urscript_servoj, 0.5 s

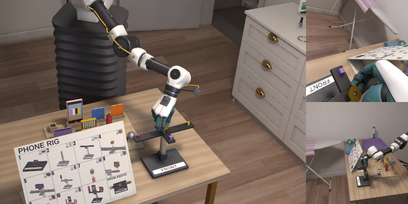R joints 46 29 37 -18 -87 90, 475 -619 187, -1 0 -100, -36 -93 0, 26, tips 14 24 124, 24 65 125, 6 65 125, -11 43 55, -22 42 51. Torso joints 454. Base. Camera 660 -2099 1373, -13 80 -58, 98 20 5
servoj([0.8113, 0.5035, 0.6508, -0.3111, -1.5250, 1.5745])
rq_move(186)
set_thumb([0.014, 0.024, 0.124])
set_index([0.024, 0.065, 0.125])
set_middle([0.006, 0.065, 0.125])
set_ring([-0.011, 0.043, 0.055])
set_little([-0.022, 0.042, 0.051])
set_torso([0.454])
set_base([0.000, 0.000, 0.0000])

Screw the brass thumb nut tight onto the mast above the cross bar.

servoj([0.4100, 0.6885, 1.2051, 0.1235, -1.2854, 0.9248])
rq_move(154)
set_thumb([0.015, 0.020, 0.124])
set_index([0.024, 0.073, 0.125])
set_middle([0.006, 0.073, 0.125])
set_ring([-0.010, 0.041, 0.060])
set_little([-0.021, 0.040, 0.056])
set_base([0.000, 0.000, 0.0001])
